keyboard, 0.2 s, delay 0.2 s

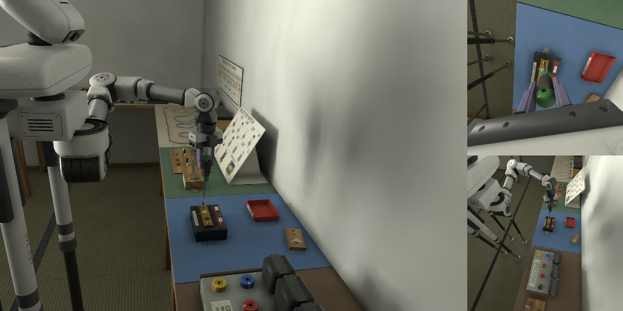R -67 483 1127, 1 100 0, 79 -1 62, 31. Base. Camera 709, 2 37 93, 100 -7 0

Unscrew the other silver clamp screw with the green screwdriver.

> r2 x9
